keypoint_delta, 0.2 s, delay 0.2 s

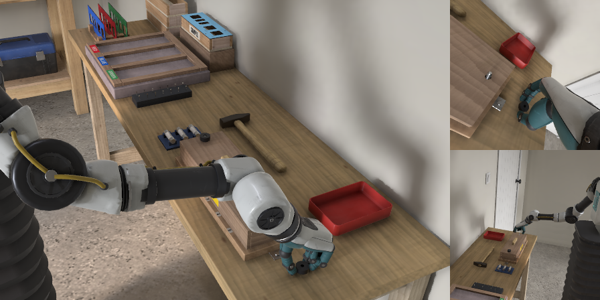R 150 690 663, 0 100 0, 89 0 45, 23, tips 15 28 123, 23 65 125, 7 68 125, -11 43 56, -22 42 51. Base. Camera 1504, 1 55 83, 100 -1 0

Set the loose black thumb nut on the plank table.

R499498500484500493516500509t501489501i500511501m500503501r500498507l501497506 B500500500
